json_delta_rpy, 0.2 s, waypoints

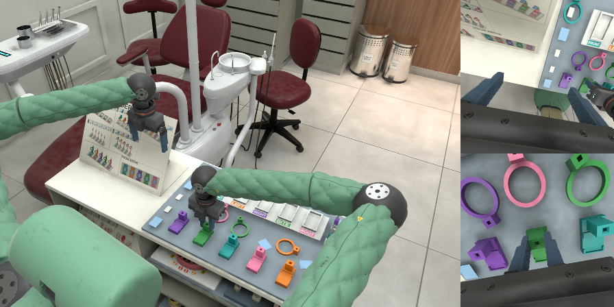R 616 130 50, 0 0 -100, -1 -100 0, 24. L 670 379 268, 0 0 -100, 0 -100 0, 110. Base. Camera -75 -323 1055, 68 36 -64, 48 -88 1

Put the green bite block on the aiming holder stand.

{"right": {"position": {"x": 1.5, "y": -1.8, "z": 12.5}, "rotation": {"roll": 0.0, "pitch": -0.4, "yaw": 0.0}, "grip": 0.15}, "left": {"position": {"x": -1.4, "y": -11.2, "z": -6.0}, "rotation": {"roll": -0.1, "pitch": 0.1, "yaw": 0.0}, "grip": 0.64}}
